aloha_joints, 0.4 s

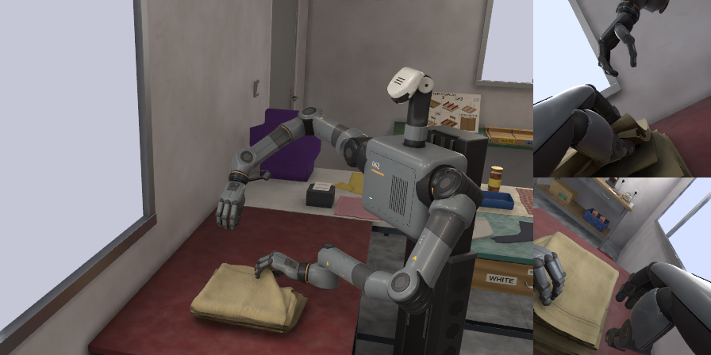R joints 4 101 -24 107 -43 33 120, 499 -305 209, 11 10 -99, 69 71 15, 40, tips 17 18 124, 26 75 125, 6 75 125, -15 75 121. L joints 41 25 -82 106 130 45 -74, 441 -199 74, 48 -61 -63, -54 35 -76, 3, tips 16 -33 124, 24 -52 125, 6 -54 124, -13 -50 121. Torso joints 689. Base. Camera 1131 1182 911, -43 -85 -32, -90 44 3
[0.714, 0.444, -1.433, 1.853, 2.267, 0.783, -1.296, 0.03, 0.016, -0.033, 0.124, 0.024, -0.052, 0.125, 0.006, -0.054, 0.124, -0.013, -0.050, 0.121, 0.061, 1.769, -0.421, 1.873, -0.755, 0.576, 2.100, 0.42, 0.017, 0.018, 0.124, 0.026, 0.075, 0.125, 0.006, 0.075, 0.125, -0.015, 0.075, 0.121, 0.689, 0.000, 0.000, 0.000]

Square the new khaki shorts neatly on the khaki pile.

[0.715, 0.444, -1.432, 1.854, 2.269, 0.783, -1.296, 0.26, 0.017, -0.026, 0.123, 0.025, -0.069, 0.125, 0.006, -0.067, 0.124, -0.015, -0.066, 0.121, 0.062, 1.769, -0.421, 1.873, -0.755, 0.576, 2.100, 0.42, 0.017, 0.018, 0.124, 0.027, 0.075, 0.125, 0.006, 0.075, 0.125, -0.016, 0.075, 0.121, 0.689, 0.000, 0.000, 0.000]
